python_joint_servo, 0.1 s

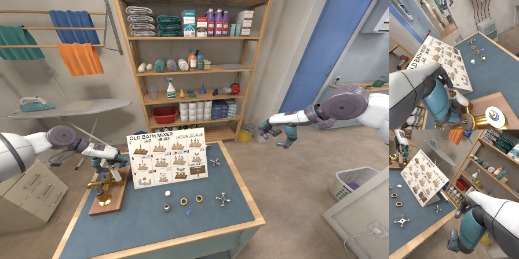R joints 92 97 -80 128 90 -55 5, 476 -421 333, 0 2 -100, 90 44 1, 18, tips 24 31 133, 26 85 135, 9 55 92. L joints 91 68 -97 102 115 -53 -56, 595 303 166, 0 1 -100, -20 98 1, 23, tips 24 -27 133, 25 -88 135, 9 -54 91. Torso joints 562. Base. Camera 124 -16 708, 79 -15 -59, -18 -98 0
right.servo_j([1.606, 1.701, -1.395, 2.235, 1.578, -0.958, 0.094])
right.gripper.move(0.018)
right.move_thumb(0.024, 0.031, 0.133)
right.move_index(0.026, 0.085, 0.135)
right.move_middle(0.009, 0.055, 0.092)
left.servo_j([1.585, 1.180, -1.689, 1.788, 2.001, -0.921, -0.985])
left.gripper.move(0.023)
left.move_thumb(0.024, -0.027, 0.133)
left.move_index(0.025, -0.088, 0.135)
left.move_middle(0.009, -0.054, 0.091)
torso.move(0.562)
base.move(0.000, 0.000, 0.000)

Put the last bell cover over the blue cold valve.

right.servo_j([1.606, 1.700, -1.396, 2.235, 1.578, -0.958, 0.094])
right.move_middle(0.009, 0.055, 0.093)
left.servo_j([1.620, 1.186, -1.652, 1.815, 2.012, -0.989, -0.967])
left.gripper.move(0.028)
left.move_thumb(0.024, -0.024, 0.134)
left.move_index(0.025, -0.091, 0.135)
left.move_middle(0.009, -0.054, 0.092)
